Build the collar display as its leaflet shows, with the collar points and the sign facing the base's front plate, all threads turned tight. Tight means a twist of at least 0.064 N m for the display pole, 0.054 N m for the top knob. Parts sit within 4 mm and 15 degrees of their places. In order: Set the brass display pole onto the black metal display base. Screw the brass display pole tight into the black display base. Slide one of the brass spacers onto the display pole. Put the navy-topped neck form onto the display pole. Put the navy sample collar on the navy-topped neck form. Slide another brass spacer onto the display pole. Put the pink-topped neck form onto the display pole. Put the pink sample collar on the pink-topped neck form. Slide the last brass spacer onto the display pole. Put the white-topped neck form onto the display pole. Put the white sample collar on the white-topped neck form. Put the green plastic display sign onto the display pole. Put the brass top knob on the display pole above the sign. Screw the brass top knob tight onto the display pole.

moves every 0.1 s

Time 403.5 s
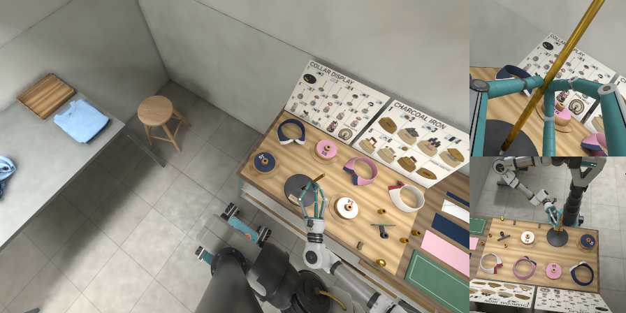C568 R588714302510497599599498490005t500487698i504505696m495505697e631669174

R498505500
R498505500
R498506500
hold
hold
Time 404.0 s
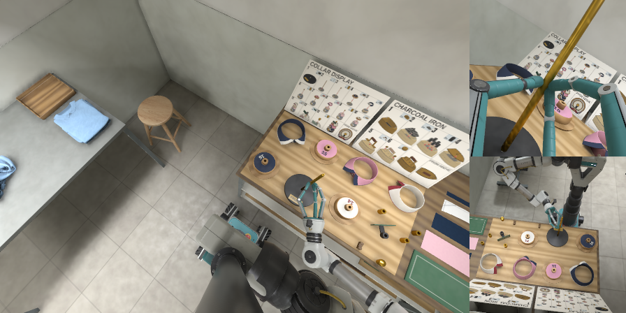C568 R588716302510496599599498490005t500487698i504505696m496505697e631670176

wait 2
Rt500506498i498495498m503495498
Rt500491500i513504501m488504501
Rt500481501i523510503m477510503
R498500500t500480501i524512503m475512503
Rt500488501i515508502m485508502
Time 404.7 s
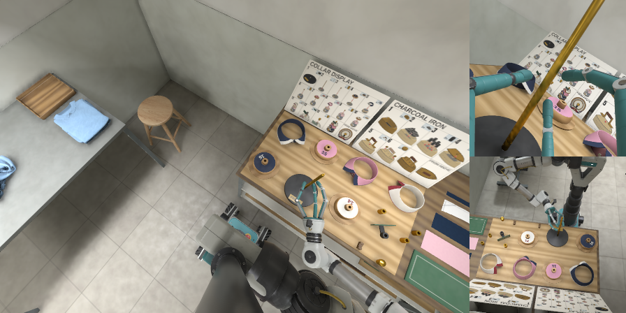C568 R588716302510496599599498490051t500467699i527516699m473516699e631670176

Rt500497500i505503500m495503500
hold
R499497500499499500500t500501500i499500500
R501489502490494501500
R503480503481489502500
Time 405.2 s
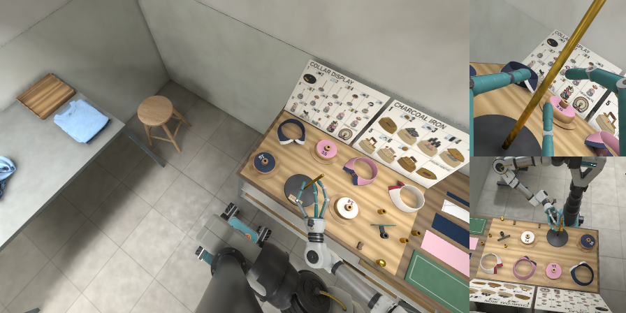C568 R588715302507503600600498493055t500467699i529517699m471517699e631668173

R504475503476487501500
R502477501477487500500
R502479502478487499500
R501481502482489499500
R498484502488492499500
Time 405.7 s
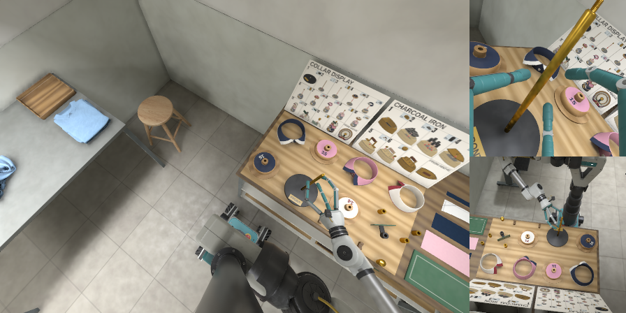C568 R590708303489534593599499512054t500467699i529517699m471517699e622654156

R496489502493495500500
R495492503495496500500
R497493503496497499500
R499494502496498499500
R500493502496498499500
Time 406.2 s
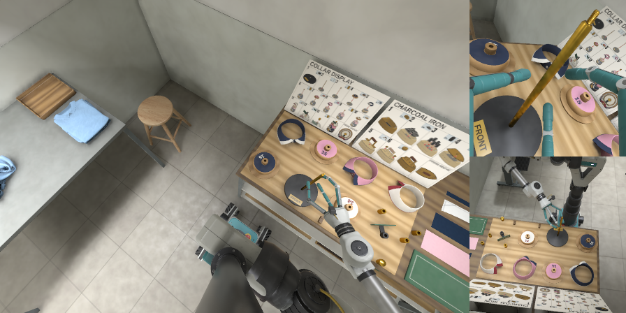C568 R589707302484541590598500518054t500467699i529517699m471517699e621650155

R499493503496498499500
R496493504496497499500
R497493504496497498500
R498493504496497498500
R497493504496497499500
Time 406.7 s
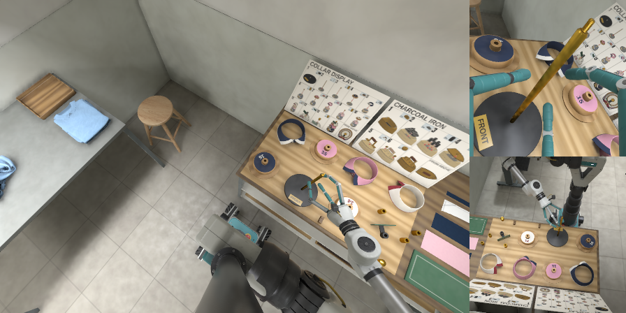C568 R589705302481547586598500521054t500467699i529517699m471517699e623640158

R496494505496497499500
R497494504496497499500
R498494504496497499500
R499494503496497499500
R499491503493495498500
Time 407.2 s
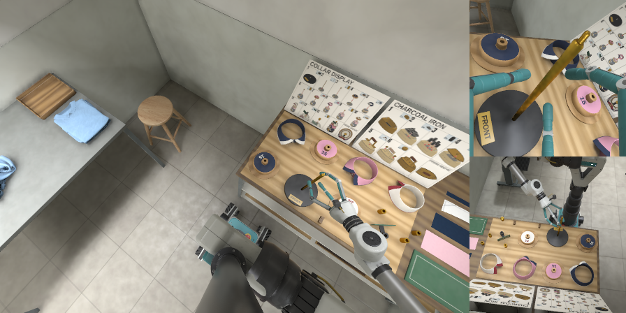C568 R589703303477553582596500527054t500467699i529517699m471517699e624630163

R499484505486490495500e494434533
R498477507479485492500e486413550
R497472509474481488500e478408561
R496469509471479485500e473420564
R495466509470477483500e472435565
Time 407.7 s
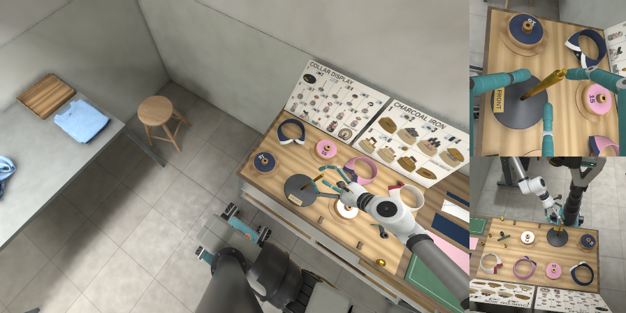C568 R588696304471577557589499546054t500467699i529517699m471517699e617595185

R494467508471477481500e474451565
R492471507472477479500e477464564
R491477506474477477500e482477564
R491485504477478477500e496495559
R492492504481481479500e511513552
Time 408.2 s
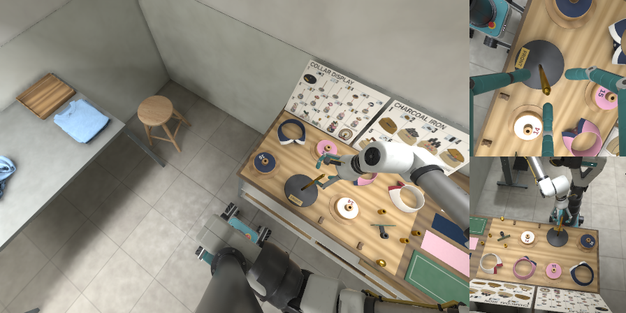C568 R587686303491599509565499576054t500467699i529517699m471517699e608579213

R495497502487487485500e516518535
Re512514518
R498498499498498497500
R498498498
hold
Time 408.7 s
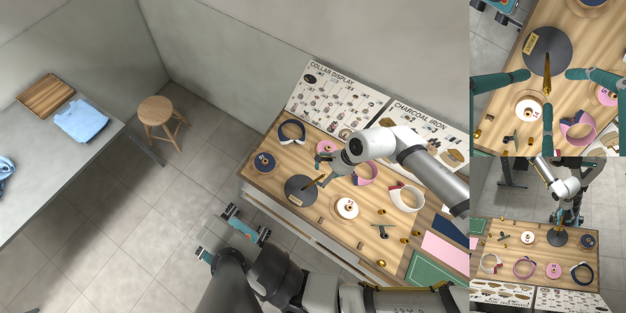C568 R587686303500600500558500581054t500467699i529517699m471517699e611583222

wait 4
R498500500
hold
hold
R498499499
hold
Rt500504500i496498500m504498500
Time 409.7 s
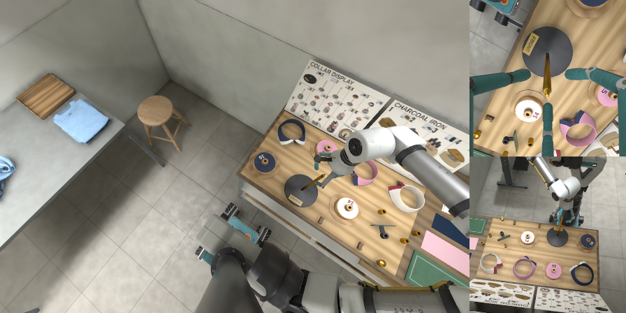C568 R587686303500600500558500581054t500467699i529517699m471517699e611583223

R499499499t500509500i492495500m508495500e507506497
R500499499500496500500t500511500i490494500m510494500e513513497
R500499499500487500500t500511500i490494500m510494500e522523497
R499499499500482500500t500502499i496498499m504498499e524526498
R499499499500485500500t500500501i500499500m501500500
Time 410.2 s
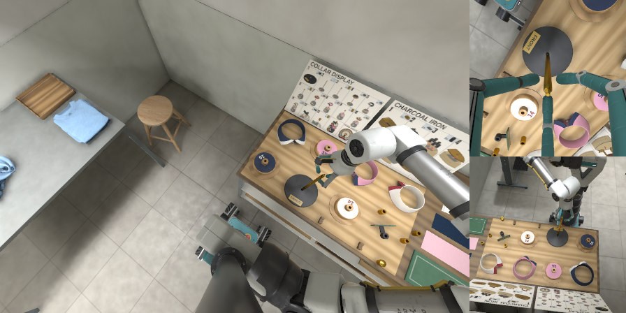C568 R587686302500600500548500588027t500480699i517510699m483510699e617588222

Rt500499500i500499500m500500501
Rt500507499i492495498m508495498
Rt500501500i499500500m500499500
Rt500501500i499500500m502499499
Rt500499501i502501501m498501501
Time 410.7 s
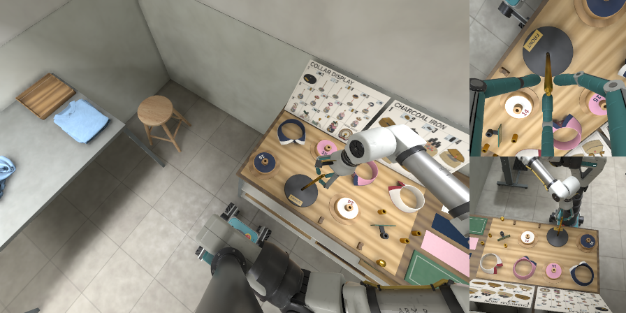C568 R587686302500600500542500591023t500481699i515509699m485509699e618591222

Rt500504501i497499501m503499501
hold
Rt500505500i496498500m504498500
Rt500506500i496497500m504497500
Rt500506500i496497500m504497500
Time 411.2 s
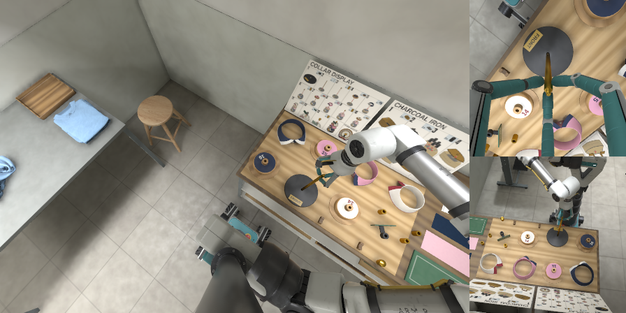C568 R587686302500600500542500591011t500489700i511506700m489506700e618591222

Rt500506500i496497500m504498500
Rt500502499i498499499m502499499
Rt500506497i493496497m507496497
Rt500508497i490494496m509494496
R498499500500509500500e506507499
R498499500500529500500t500505499i493496498m506497498e512515500
R499499500500550500500e515519500
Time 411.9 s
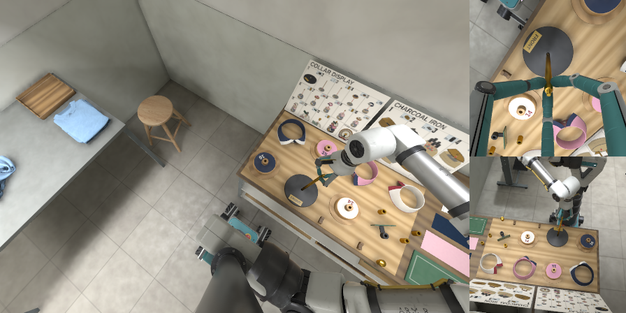C568 R587686302500600500547500588008t500491700i510506700m491505699e620592222

R499499500500562500500t500505498e508511500
R498499500500566499500i493497497e505507500
R498498500500567499500e502502499
R499499500500568500500t500506498i491497497m506495498e503504499
R499499500500568500500t500507498i489496496m507494497e501501498
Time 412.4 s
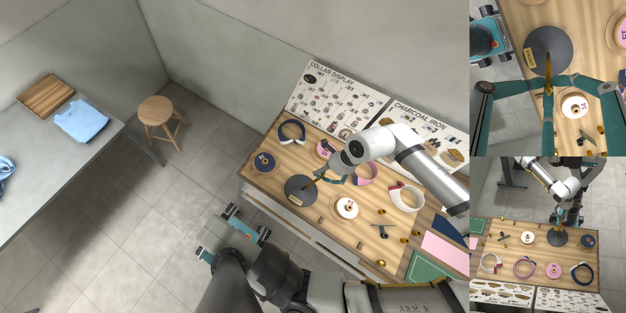C568 R587686302500600500600500505008t500491700i510505700m491506699e622595223

R499499500500568500500e502503498
R499498500500567500500e500500498
R499498500500567500500e502502498
R499498499500568500500e502503498
R499499499500568499500e502503498
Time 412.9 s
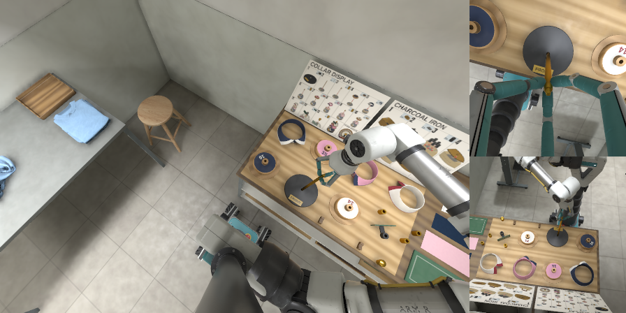C568 R587686303500600500565500424008t500490700i510505699m491505699e622595223

R499499499500568499500e502502498
R498498499500567500500e500500498
R498498499500567500500e501501498
R499498499500567500500e500500497
R498498499500568500500e501501498
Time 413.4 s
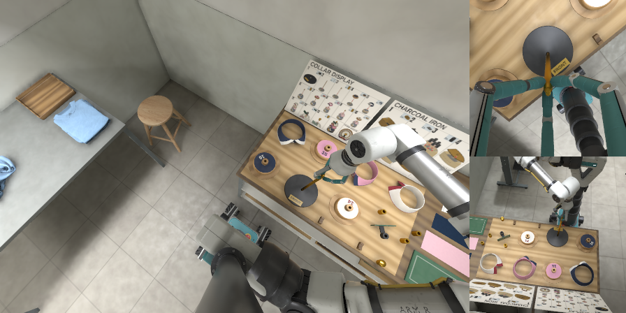C568 R587686302499600500470500405008t500490700i509505699m491505699e622595222

R498498499500568500500e500500498
R498498499500568500500e503503498
R498498499500567500500e500500498
R498498499500567500500e502503499
R498498499500567500500e499498498
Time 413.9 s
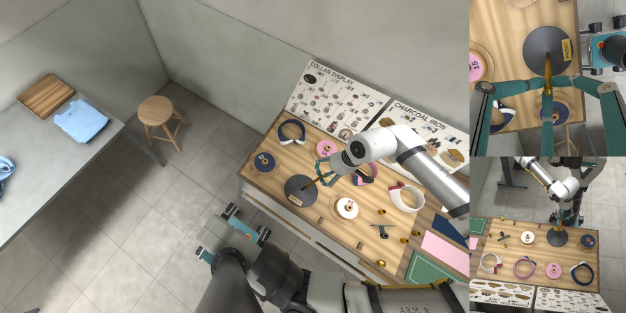C568 R587686302500600501401500485008t500490700i509505699m491505699e621594222

R498498499500568500500e501502499
R498498499500568500500e498498499
R498498500500568500500
R498498500500559500500
R498498500500538500500
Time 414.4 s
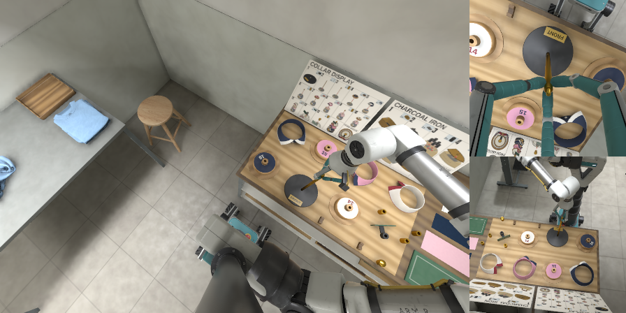C568 R587686302500600500433500575008t500491700i509506699m491505699e618591222

Rt500506498i492497497m507495497e499499498
R498498500500505500500t500505498i493497498m506496498
hold
hold
hold
hold
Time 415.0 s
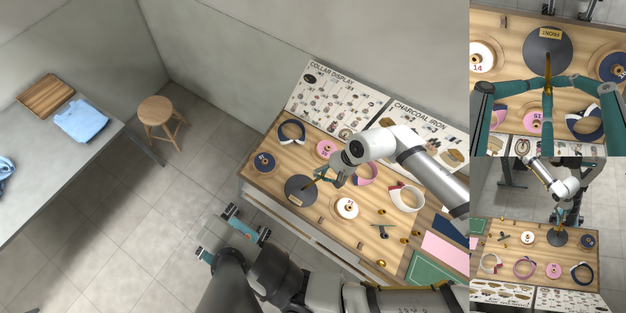C568 R587686302500600500446500584008t500490700i509506700m491505700e618590222

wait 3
Rt500503499i496498499m504498499
R498498500500496500500t500501500i499500500m501500500
R498498500500478500500t500499500i501500500m499500500
R498499500500457500500t500499500i501501500m499501500e514516499
R498499499500442500500t500498500i502501500m498501500
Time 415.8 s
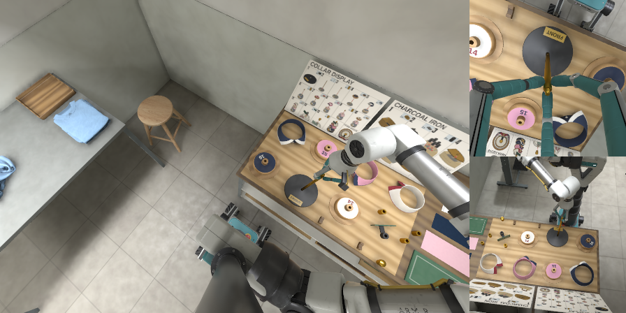C568 R587686303500600500428500570011t500488700i510506700m489506700e619592222

R499499500500437500500t500498500i503502500m498502500e517523500
R499499500500436500500t500494499i505503499m496503499
R499499500500435500500i503502499e514521500
R498499500500435500500t500497500
R498499499500435500500e512519501
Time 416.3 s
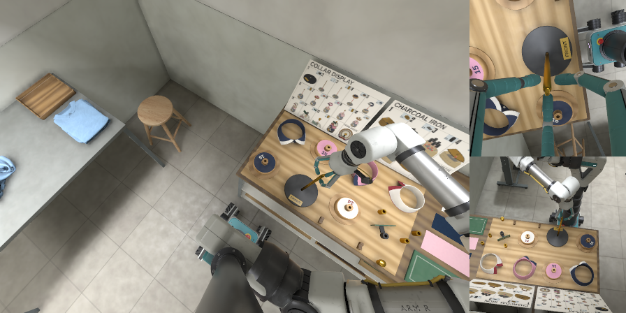C568 R587686302499600500402499481022t500482699i515509699m485509699e625600223

R498499500500435500500
R499499500500435500500e511519501
R499499500500435499500
R498499500501435500500e510519501
R498498499501435500500
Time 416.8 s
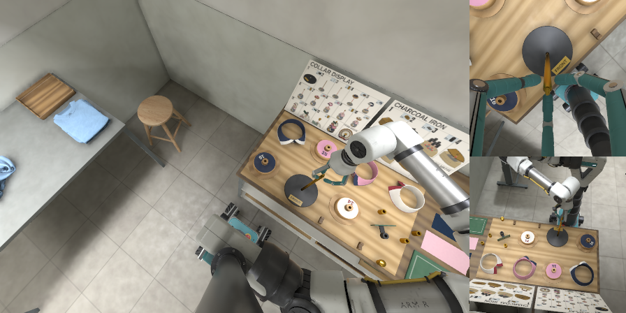C568 R587686302500600500461499408022t500482700i515509699m485509699e629606225

R498499499500435500500e509518501
R499499499500435499500
R498499500500435499500e502505500
R498499500500435500500
R498499500500435500500
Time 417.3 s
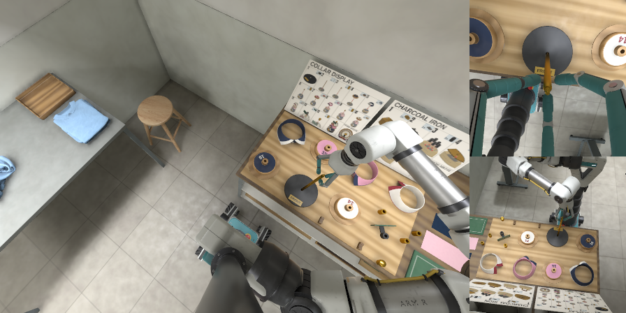C568 R587686302500600500562500422022t500482700i515509699m485509699e630610225

R498499500500435500500e501501498
R499499500500435500500
R498498500500435500500e501500497
R498499499500435500500
R498499500500435500500
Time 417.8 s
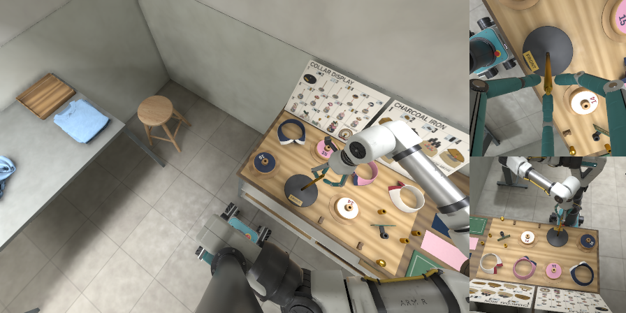C568 R587686302500600500600500508022t500482700i515509699m485509699e631610226

R498499500500435500500e501500496
R498499500500435500500
R498499500500435500500
R499499499500435500500e501502497
R499499500500438500500
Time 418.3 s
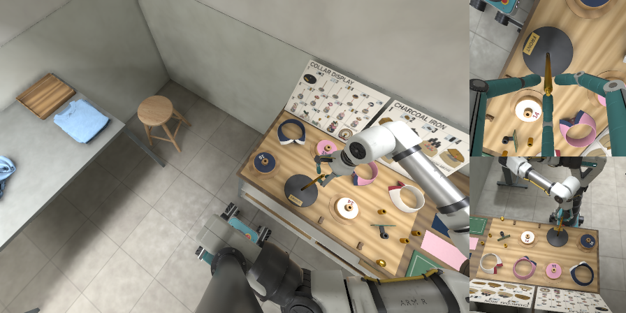C568 R587686302500600500549500587022t500482700i515509699m485509699e631611226

R499499500500456500500
hold
hold
hold
hold
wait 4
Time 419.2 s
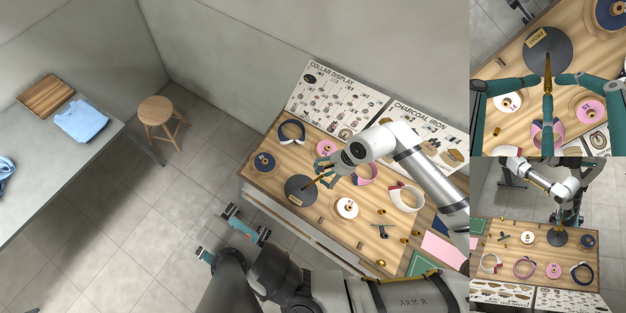C568 R587686302500600500523500597022t500482700i515509699m485509699e631611226

hold
Rt500506499i496498500m504498500
hold
Rt500505500i496498500m504498500
Rt500504500i496497500m504498500
Rt500504500m504498500
Rt500501500i496497500m504498500
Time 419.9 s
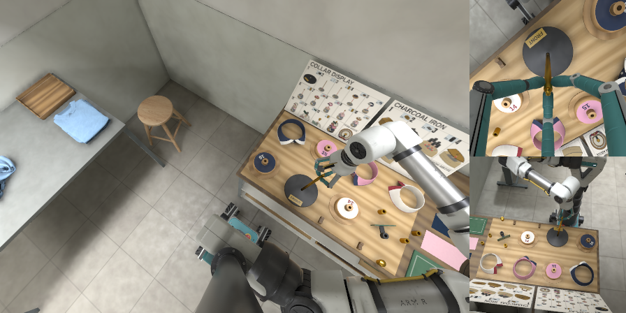C568 R587686302500600500523500597009t500490700i510506700m490506700e631611226

Rt500502499i497498499m503498499
Rt500507497i492495496m507495496
R499500500500512500500i491495496m508495496
R499499499500533500500
R499499499500553499500
R498499500500563499500e495488495
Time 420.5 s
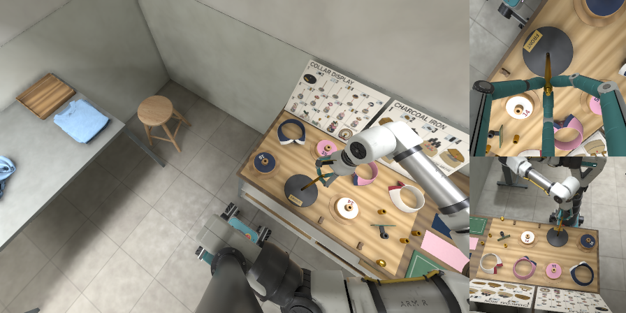C568 R587686302500600500552500586008t500490699i510505699m491506699e630609225

R498499500500566499500
R499499500500567500500
R499499500500568500500e494487494
R499499500500568500500
R499499500500567500500i491497496m506494497
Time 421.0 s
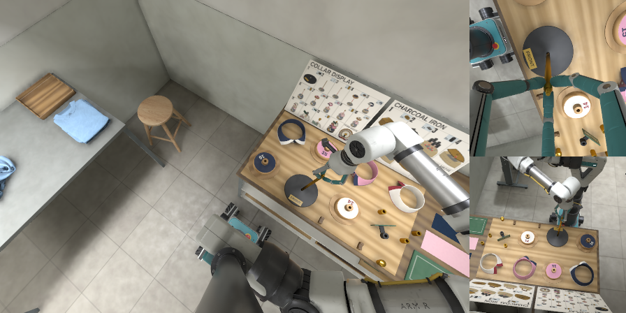C568 R587686302500600499600500502008t500490699i510505699m492506699e626602224

R499498499500567500500e492486495
R498498499500567499500
R498499499500568499500
R498499500500568499500e495492496
R499498499500568500500e498497496
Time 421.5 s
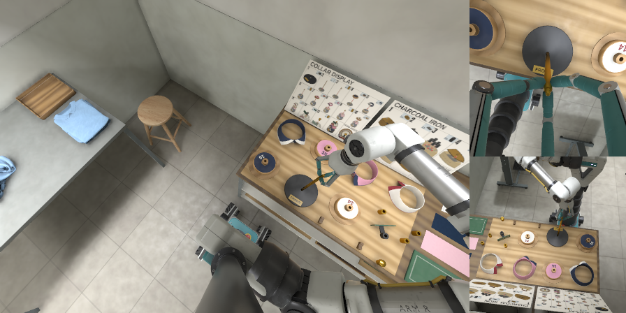C568 R587687302500600499555499416008t500490699i509505699m491505699e622595223

R499498499500567500500e503504496
R499498499500567500500e501501497
R498498499500567499500e503504498
R498498499500568500500e501500497
R498499499500568500500e502503498
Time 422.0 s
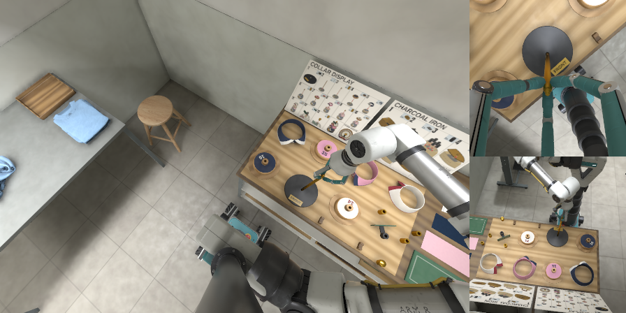C568 R587686302499600500458500409008t500490699i509505699m491505699e622595222

R498498499500568500500e499499497
R498498500500567500500e501502498
R498498500500567500500e502502499
R498498500500567500500e503503499
R498498499500568500500e501501499
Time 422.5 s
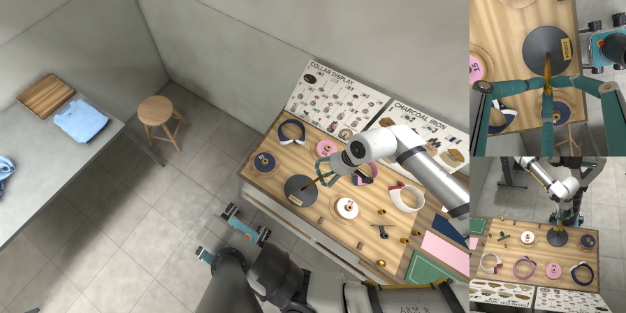C568 R587686302499600500401499487008t500490699i509505698m491505699e622595222

R498498500500568500500e500500498
R498498500500568500500
R498498500500555500500e494492498
R498498499500534500500
hold
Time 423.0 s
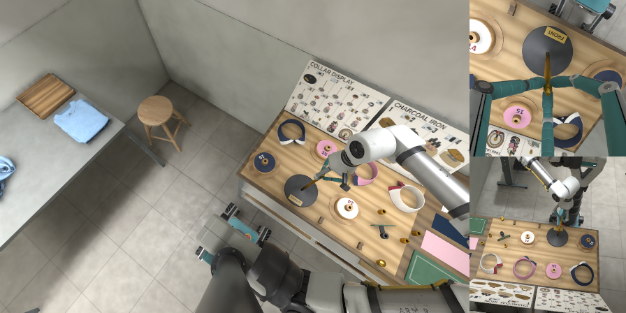C568 R587686302500600501427500568008t500490699i509505698m491505699e620592222

Rt500506498i494497498m506496498
Rt500504499i495498499m504496499
hold
Rm505496498
Rt500503499i496498499m504497498
R499499500t500501499i499499499m501499499
R499499500500496500500t500499500i501500500m499500500
R498499500500478500500t500499500i501501500m499501500
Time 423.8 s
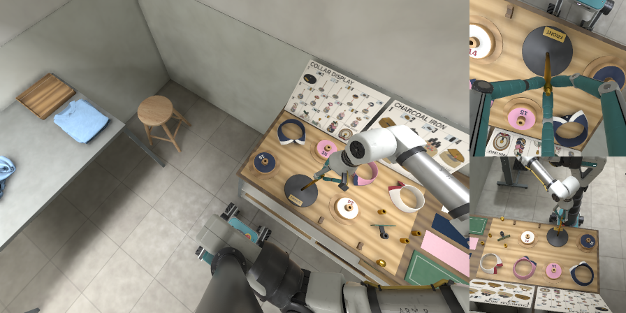C568 R587686302500600501428499570010t500489699i510506699m490506699e620592222

R498499500500457500500t500498500i502501500m498501500e511515501
R499500500500442499500t500498500i502502500m498501500
R499499500500437499500t500496500i503502500m496502500e515522501
R499499500500436500500t500496500i503502500
R498499499500435500500e514522501
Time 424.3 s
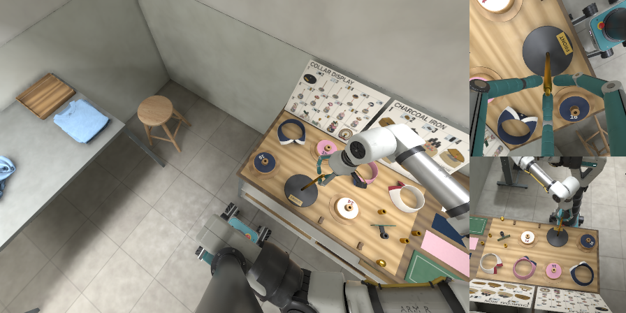C568 R587686302500600501400500509018t500485699i513508699m486508699e624598223

R499499500500435500500
R498499500500435499500i501500500e511518502
R498499500500435499500
R498499500500435500500e510518502
R498499500500435500500
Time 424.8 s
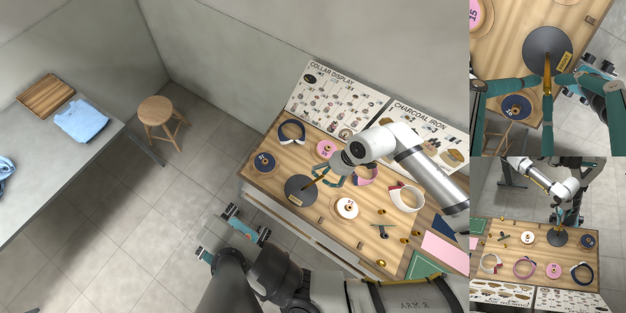C568 R587686302500600500437500422021t500483699i515509699m485509699e628605224

R499499500500435500500e509517501
R498499500500435500500
R498499500500436500500e507515501
R498499500500436500500e503505498
R498499499500435500500
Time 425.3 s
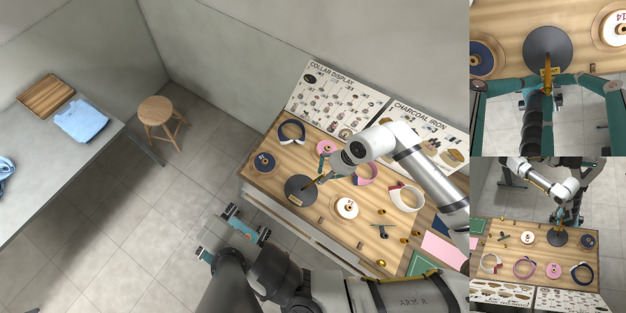C568 R587687303500600499538500407021t500483699i515509699m485509699e630610226

R498498499500435500500
R498498499500435500500e501501497
R499499500500435500500
R499499500501435500500
R498499500500435500500e502502497
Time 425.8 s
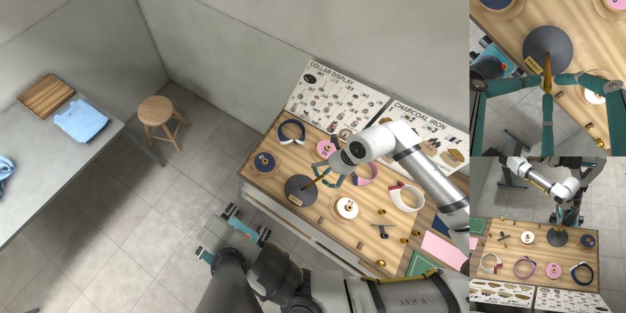C568 R587686302500600500598500480021t500483699i515509699m485509699e631611226

R498499500500435500500
R498499500500435500500e500499497
R498499500500435500500
R499499499500435500500
R499499499500435500500e501500496
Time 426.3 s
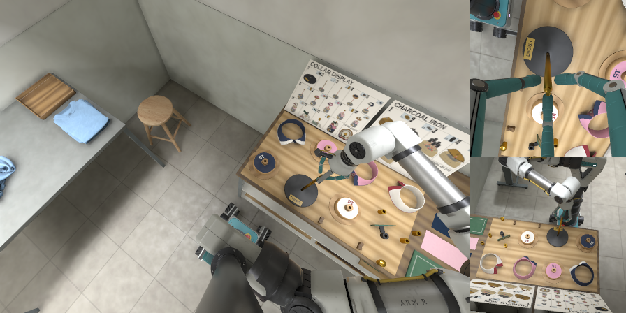C568 R587686302500600500572500570021t500483699i515509699m485509699e631611226

R499499500500435500500
R498498500500439500500
R498499500500457500500
R499499500500477500500
hold
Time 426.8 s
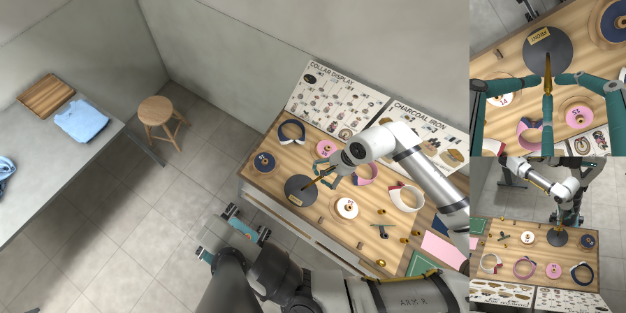C568 R587687303500600500504500600021t500483699i515509699m485509699e631611226

hold
hold
Rt500502500i498499500m502499500
Rt500504500i496498500m504498500
hold
Rt500504500i496498500m504498500
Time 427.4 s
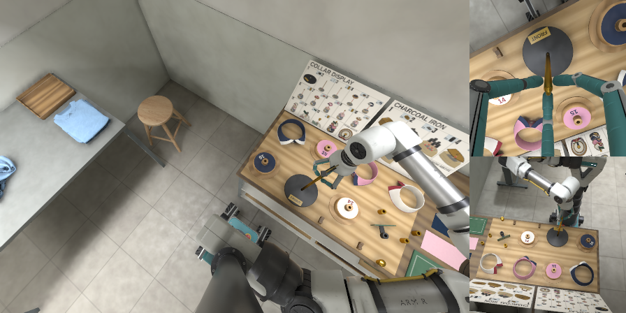C568 R587687303500600500502500600014t500487699i512507699m488507699e631612226

Rt500504500i496498500m504498500
Rt500504500i496498500m504498500
Rt500499500i500499500m500499500
Rt500503499i495497498m505497498
R498499500500504500500t500506497i491494496m509495496
R498499500500523500500i491495496
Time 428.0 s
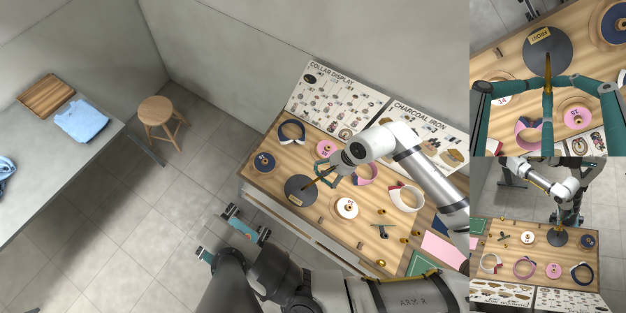C568 R587687303500600500505500600008t500490699i509505699m491505699e631611226

R498499499500544499500t500506498e498494496
R498499499500560499500i491496497m508495497
R498499500500565500500
R498499500500567500500m507494497e494488495
R499499500500567500500
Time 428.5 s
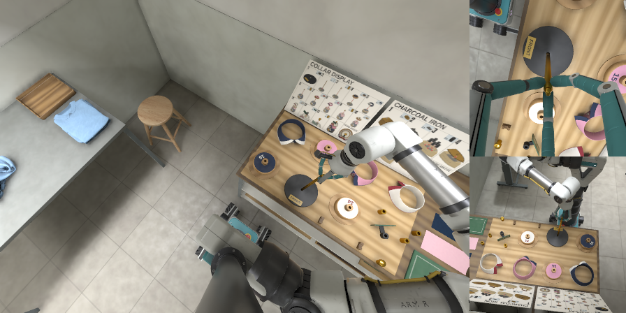C568 R587687303500600500574500567008t500490699i510505699m492506699e629606225

R498499500500568500500e494488495
R499498500500568500500
R498499500500568500500e493487495
R499499500500567499500
R498499500500567499500
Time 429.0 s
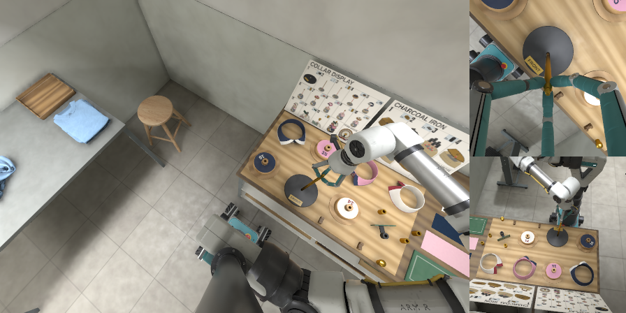C568 R587686302500600499593500463008t500490699i509505699m491505699e624599224

R499499499500567499500e490485495
R498498499500568500500e496492495
R499498500500568500500i490497497m507494497e499497496
R499499500500568500500e501500497
R499499500500567500500e501501497
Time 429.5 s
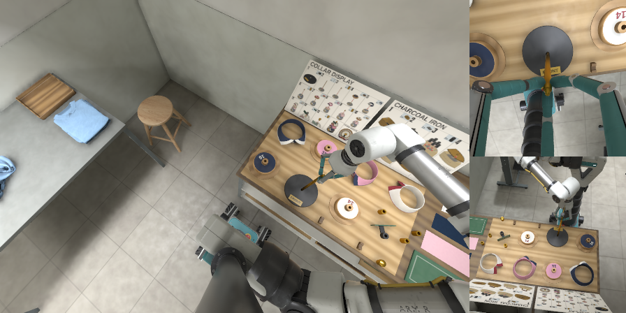C568 R587687303499600499517499401008t500490699i509505699m491505699e622595223

R498498499500567499500e503504497
R498498499500567500500e501501497
R498499499500568500500e502503498
R498499500500568500500e500499497
R498499500500568500500e502502498
